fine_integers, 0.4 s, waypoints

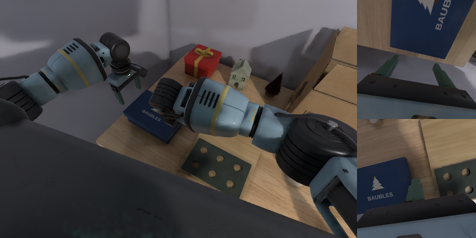R 470 139 874, 34 -8 -94, -22 -98 0, 0. L 531 386 865, 1 0 -100, -98 21 -1, 90. Base. Head 21 54. Camera 134 26 1386, 54 20 -81, 35 -94 0
47048,13902,87370,30320,-3352,5518,0,53087,38613,86529,-19673,24397,-77,9012,0,0,0,3606,9512

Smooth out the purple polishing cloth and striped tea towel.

46458,12662,89660,30442,-3205,5005,1500,52740,38484,88942,-20007,24218,-49,8312,8,9,-1,3605,9524
